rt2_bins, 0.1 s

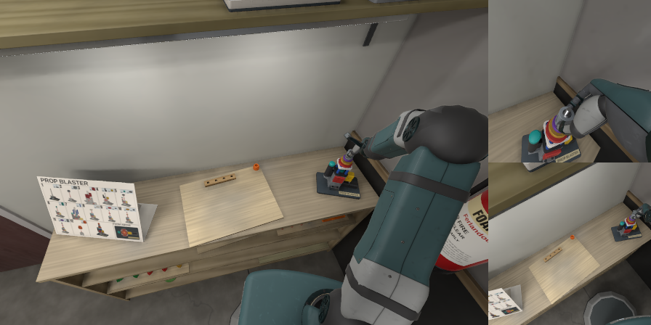R 680 -148 255, 25 25 -94, 76 -65 3, 15, tips 15 26 124, 15 67 125, 6 44 63. Base. Head 11 51. Camera 15 187 927, 61 12 -78, 19 -98 0

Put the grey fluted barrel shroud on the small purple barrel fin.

0 128 128 128 128 128 128 206 128 126 128 128 130 128 128 128 128 128 128 128 128 128
